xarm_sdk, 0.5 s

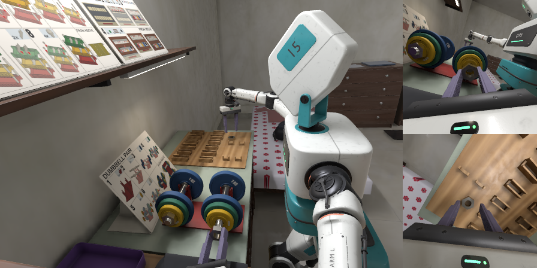R 431 -666 86, 1 3 -100, 88 47 2, 60. L 363 224 97, 1 -100 0, -89 -1 45, 44. Base. Camera 220 764 695, 26 -88 -40, -97 -24 -10
right.set_servo_cartesian([430.9, -665.8, 85.8, 178.7, -1.5, 118.3])
right.set_gripper_position(400)
left.set_servo_cartesian([362.7, 223.9, 97.0, 89.7, -63.1, 0.9])
left.set_gripper_position(294)
base.move(0.0, 0.0, 0.0)

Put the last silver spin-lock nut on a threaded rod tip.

right.set_servo_cartesian([432.4, -676.4, 76.2, 179.9, 0.2, 119.8])
left.set_servo_cartesian([362.8, 223.8, 97.2, 89.5, -63.1, 1.1])
left.set_gripper_position(198)
base.move(-0.1, 0.0, 0.0)
